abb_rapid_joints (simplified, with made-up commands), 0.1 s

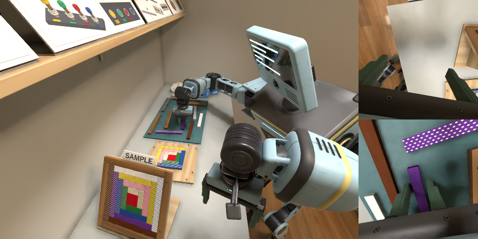R joints 116 85 -76 117 -89 94 -26, 424 -447 28, 0 0 -100, 85 -53 1, 31. L joints 159 31 -106 77 -63 99 80, 580 209 226, 0 -1 -100, 60 -80 0, 110. Torso joints 260. Base. Camera 779 404 666, -30 -78 -55, -92 38 -3
T_ROB_R: MoveAbsJ [116.2,85.0,-76.1,116.7,-89.2,94.0,-26.2], v10, fine, tool0;
T_ROB_R: g_MoveTo 30.7;
T_ROB_L: MoveAbsJ [159.3,31.1,-106.0,76.6,-62.6,98.6,80.4], v10, fine, tool0;
T_ROB_L: g_MoveTo 110.0;
Set_torso [260.0];
Set_base [0.0,0.0,0.0];

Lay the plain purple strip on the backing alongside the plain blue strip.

T_ROB_R: MoveAbsJ [116.2,84.8,-76.1,116.3,-88.8,94.3,-26.9], v20, fine, tool0;
T_ROB_R: g_MoveTo 14.7;
